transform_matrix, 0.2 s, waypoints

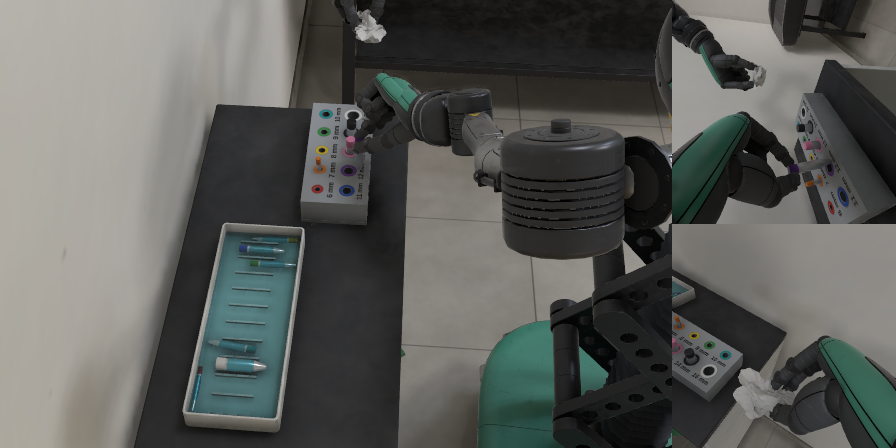R 500 -240 120, -7 36 -93, 97 23 1, 8, tips 12 29 125, 25 53 126, 7 51 127, -10 43 56, -22 42 51. L 470 -2 108, 71 -1 -71, -6 100 -7, 1, tips 18 -35 124, 18 -56 126, 6 -45 63, -10 -43 56, -22 -42 50. Base. Camera 385 897 960, 9 -65 -75, -99 -13 0
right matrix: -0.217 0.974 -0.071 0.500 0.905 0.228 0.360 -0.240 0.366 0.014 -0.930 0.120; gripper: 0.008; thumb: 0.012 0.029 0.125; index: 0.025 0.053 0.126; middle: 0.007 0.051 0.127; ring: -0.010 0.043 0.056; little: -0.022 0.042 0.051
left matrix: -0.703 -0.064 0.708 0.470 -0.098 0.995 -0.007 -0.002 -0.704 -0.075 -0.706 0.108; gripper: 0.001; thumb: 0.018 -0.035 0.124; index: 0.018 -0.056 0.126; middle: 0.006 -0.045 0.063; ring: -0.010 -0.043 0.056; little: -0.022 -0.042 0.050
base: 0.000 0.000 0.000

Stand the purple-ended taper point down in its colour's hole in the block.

right gripper: 0.000; thumb: 0.016 0.048 0.119; index: 0.022 0.046 0.123; middle: 0.005 0.040 0.121; ring: -0.010 0.043 0.055
left matrix: -0.686 -0.063 0.725 0.472 -0.090 0.996 0.001 -0.002 -0.722 -0.064 -0.689 0.109; gripper: 0.000; thumb: 0.021 -0.052 0.118; index: 0.019 -0.039 0.118; middle: 0.006 -0.044 0.063; ring: -0.011 -0.043 0.056
